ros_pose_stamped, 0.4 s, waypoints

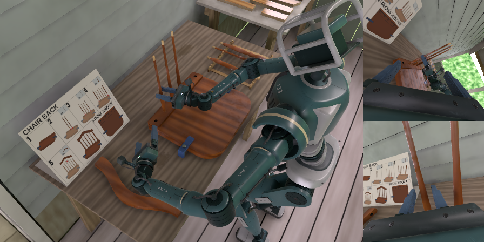R 605 111 903, 97 20 -10, 20 -98 -2, 39. L 491 371 946, 55 -83 -8, -44 -37 82, 110. Base. Camera -8 919 1951, 33 -53 -78, -84 -54 1
right_pose: {position: {x: 0.6053, y: 0.1105, z: 0.9030}, orientation: {x: -0.739, y: -0.066, z: -0.666, w: 0.076}}
right_gripper: {position: 0.0394}
left_pose: {position: {x: 0.4907, y: 0.3709, z: 0.9462}, orientation: {x: 0.735, y: -0.006, z: 0.380, w: 0.562}}
left_gripper: {position: 0.1100}
base: {forward: 0.0000, left: 0.0000, turn_left: 0.000}

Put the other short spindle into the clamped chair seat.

right_pose: {position: {x: 0.5543, y: 0.0789, z: 0.9158}, orientation: {x: -0.759, y: -0.065, z: -0.644, w: 0.073}}
right_gripper: {position: 0.0403}
left_pose: {position: {x: 0.4904, y: 0.3709, z: 0.9464}, orientation: {x: 0.735, y: -0.006, z: 0.380, w: 0.562}}
base: {forward: -0.0002, left: 0.0000, turn_left: 0.000}
